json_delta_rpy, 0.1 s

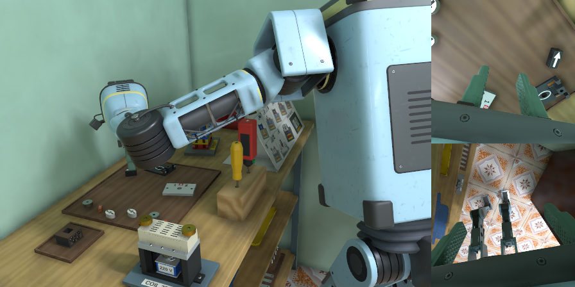R 330 -157 301, 0 0 -100, 0 -100 0, 110. L 300 622 97, 0 0 -100, 100 -7 0, 40. Base. Camera -723 545 572, 91 -15 -39, -18 -98 -4

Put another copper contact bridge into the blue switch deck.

{"left": {"position": {"x": -19.6, "y": 18.0, "z": -5.0}, "rotation": {"roll": -0.2, "pitch": -0.1, "yaw": 1.0}, "grip": 0.30}}
